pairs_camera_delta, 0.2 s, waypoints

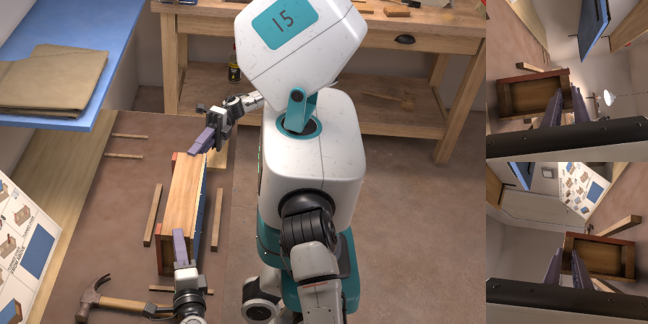R -139 -16 1469, -42 58 -70, -6 75 66, 20. L -153 178 1247, -21 -65 73, 6 -75 -66, 20. Base. Camera 1974, 6 -75 -66

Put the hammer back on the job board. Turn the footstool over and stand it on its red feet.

R: position x=-10 y=-25 z=-23 rotation rx=-0.6 ry=+6.2 rz=-7.2 grip=-19 | L: position x=-9 y=-25 z=-21 rotation rx=-0.3 ry=+6.2 rz=-7.2 grip=-20 | base forward=-1 left=+0 turn_left=+0.0
